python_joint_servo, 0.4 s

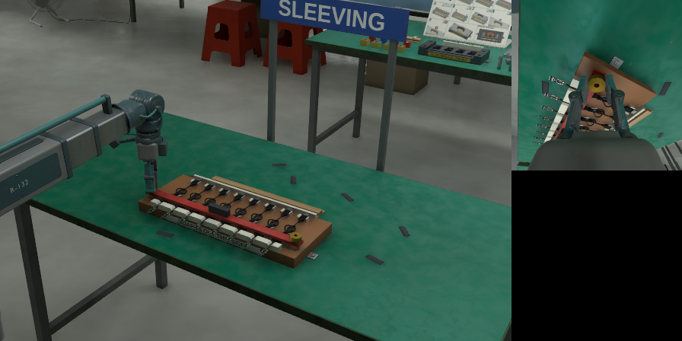R joints -32 94 78 78 0 -94 -122, 573 326 73, 0 0 -100, 44 90 0, 27. Torso joints 546. Base. Camera 186 -1218 903, 37 81 -45, 91 -41 1
arm.servo_j([-0.556, 1.642, 0.078, 0.078, 0.002, -1.641, -2.133])
arm.gripper.move(0.027)
torso.move(0.546)
base.move(0.000, 0.000, 0.000)

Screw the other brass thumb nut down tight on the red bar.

arm.servo_j([-0.557, 1.642, 0.078, 0.078, -0.001, -1.640, -0.983])
arm.gripper.move(0.019)
